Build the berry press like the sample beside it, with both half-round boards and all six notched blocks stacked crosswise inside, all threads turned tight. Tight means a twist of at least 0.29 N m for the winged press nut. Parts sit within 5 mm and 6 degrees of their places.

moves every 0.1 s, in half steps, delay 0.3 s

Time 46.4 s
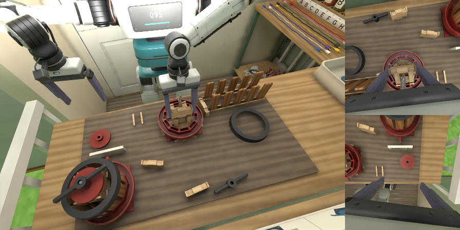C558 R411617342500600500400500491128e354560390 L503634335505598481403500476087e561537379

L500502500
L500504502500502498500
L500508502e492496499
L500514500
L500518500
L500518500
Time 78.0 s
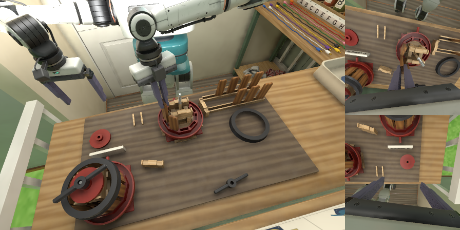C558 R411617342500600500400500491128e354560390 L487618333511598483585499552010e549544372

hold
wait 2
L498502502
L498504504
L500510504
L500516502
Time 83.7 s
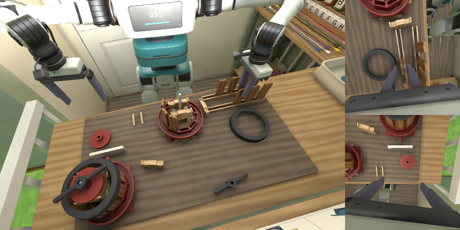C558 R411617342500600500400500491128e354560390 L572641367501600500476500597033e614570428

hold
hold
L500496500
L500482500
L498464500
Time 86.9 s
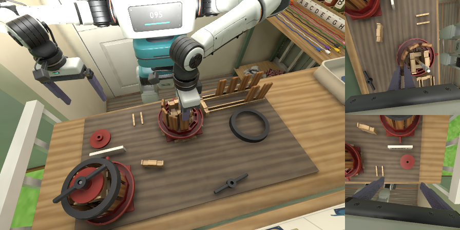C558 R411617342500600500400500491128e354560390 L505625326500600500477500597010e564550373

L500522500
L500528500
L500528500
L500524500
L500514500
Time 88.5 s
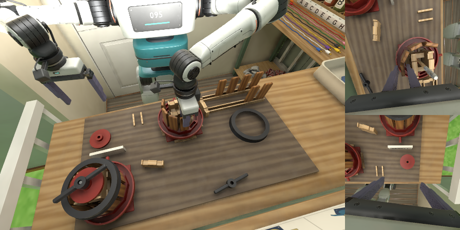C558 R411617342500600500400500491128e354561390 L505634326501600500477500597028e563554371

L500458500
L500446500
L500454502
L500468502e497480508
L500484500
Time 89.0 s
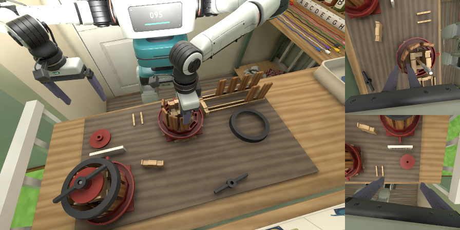C558 R411617342500600500400500491128e354560390 L505627326501600500477500597028e563552372

hold
hold
hold
hold
B500500505
B500500519
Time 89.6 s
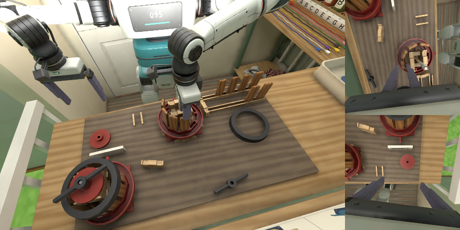C558 R411617342500600500400500491128e354560390 L505621326501600500477500597028e563548374

R502500498 B500500537
L504500500 B500500549
B500500551
B500500543
B500500526
L498500500
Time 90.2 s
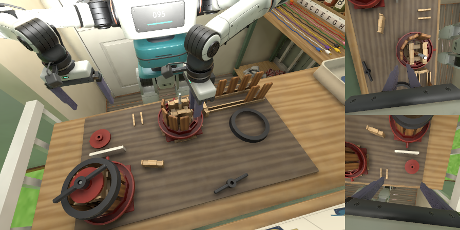C558 R422617336500600500402500482128e360560378 L517621329501600500468500595028e570548382

R498500502 L496500500
R498500502
hold
hold
hold
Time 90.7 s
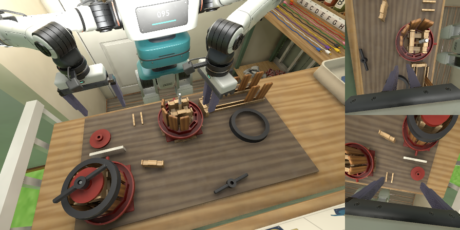C558 R432617332500600500404500473128e367560368 L527621333501600500460500592028e575548391

hold
L507500513500502500500
L517500532500504500503
L534498558500506500500
L547496582500508500505
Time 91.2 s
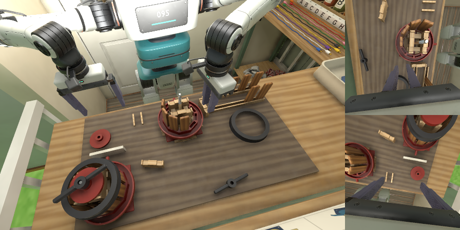C558 R431617332500600500404500473128e367560369 L527621334501600500460500592028e575548390

L554496597500510502500
L557496605502510502500
L558496607502510500500e571504588
L557500603502510500500e564508592
L550510592502510500500
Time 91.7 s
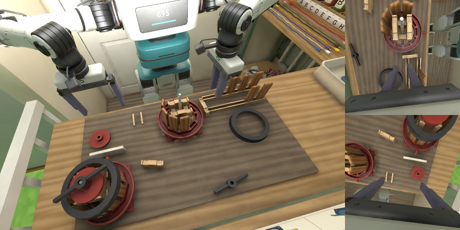C558 R431617332500600500404500473128e367560369 L538620354500600499467501594033e590546403

L542524575502508498500
L528544551502506498500
L517554530
L509542513
L502522502502500500500
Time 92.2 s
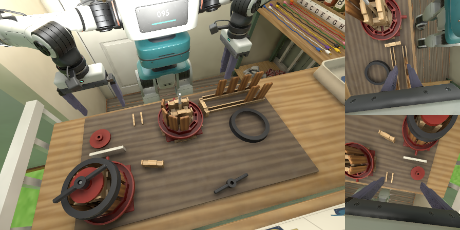C558 R431617332500600500404500473128e367560369 L551624378500600499475501597033e607551427

hold
hold
hold
L500508502
L500520504500502500500
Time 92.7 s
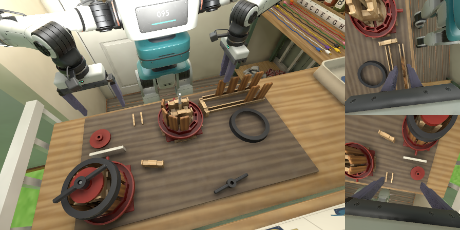C558 R431617332500600500404500473128e367560369 L552631381500600500476500597033e609556429

L500532504
L500536502
L500530500
L500520500500500500467
L500510500
hold
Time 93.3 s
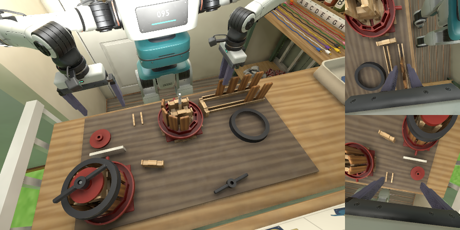C558 R431617332500600500404500473128e367560369 L552637381500600500477500597033e610558428

hold
hold
hold
L500498500e498492502
L500484500
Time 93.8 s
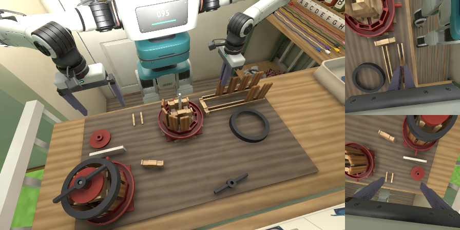C558 R431617332500600500404500473128e367560369 L552640381500600500477500597010e610559427

L498466500
L492444497500498500500
L483432494500494500500
L457438487500488500500
L432452480500482500500e458448447
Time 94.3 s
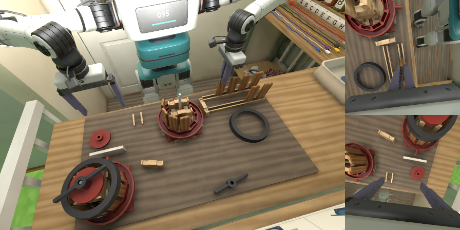C558 R431617332500600500404500473128e367561369 L552636381500600500477500597010e609557428

L406464479500476500500e440442429
L388470479500472502500e424446421
L381472481500470502500e412450424
L382472479500470502500e405454433
L383474471500470502500e400462441
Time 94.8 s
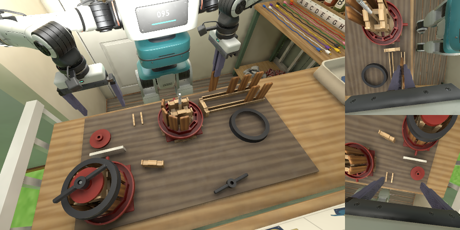C558 R431617332500600500404500473128e367560369 L538622377501600500463500593010e600545418

L385472463498470502500
L397474452498470502500
L410480442498474502500
L430504440500478502500
L452528444500482502500
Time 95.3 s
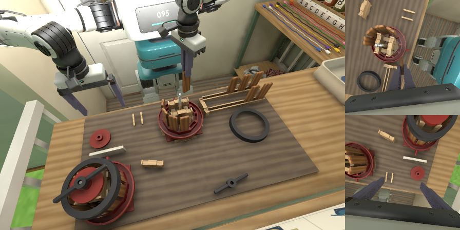C558 R431617332500600500404500473128e367561369 L506614370501600501439500579010e573533399

L472548461498490502500
L489556477498496500500
L497542490498498500500
L500522496
hold
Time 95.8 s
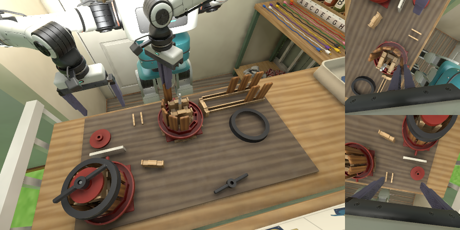C558 R431617332500600500404500473128e367561369 L488617356500600501425500566010e554536389

hold
hold
L502502498502498500500
L502504498504498500500
L502510498
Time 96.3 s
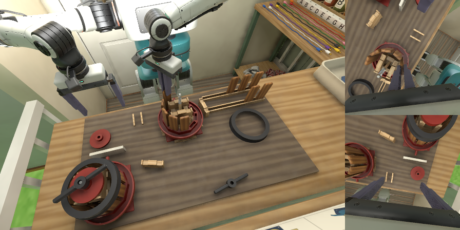C558 R431617332500600500404500473128e367561369 L488624355500600500424500565010e553539387

L500516500e494500497
L500524502
L500528502
L502530500
L502524500
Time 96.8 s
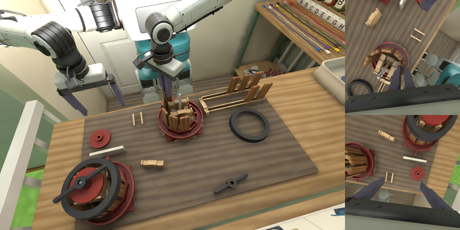C558 R431617332500600500404500473128e367560369 L488626354500600502424499565010e553540386

L502514500
hold
hold
hold
L502508500500500498510
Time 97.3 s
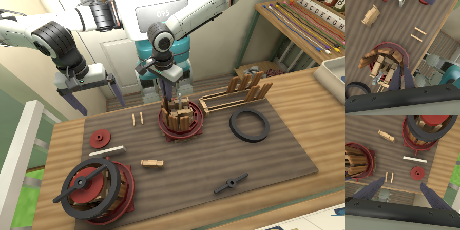C558 R431617332500600500404500473128e367560369 L488631354500600501424499565010e553542385

L502508500500500498508
hold
L500506500
L498490500
L498472500
L506452501
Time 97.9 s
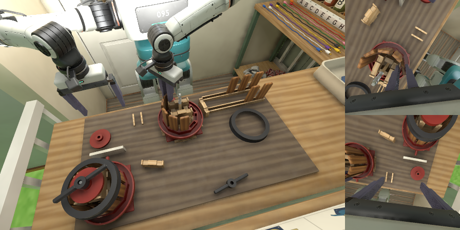C558 R431617332500600500404500473128e367560369 L489632354500600502424499565018e553542385

L518430504500502500500
L535432512500508500500
L560454523500514500500
L587478532500520500505
L608496538500526500500e601498552
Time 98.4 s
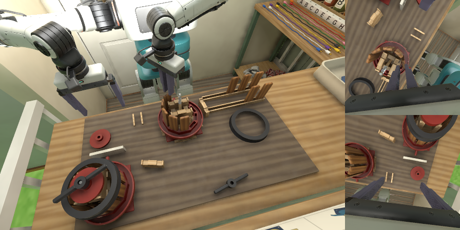C558 R431617332500600500404500473128e367560369 L491620355500600501425499566018e555538387

L620506544500528500511
L624510546500528498500
L624510546502528498510
L624510546502528498500
L626510546500528498500e590542597
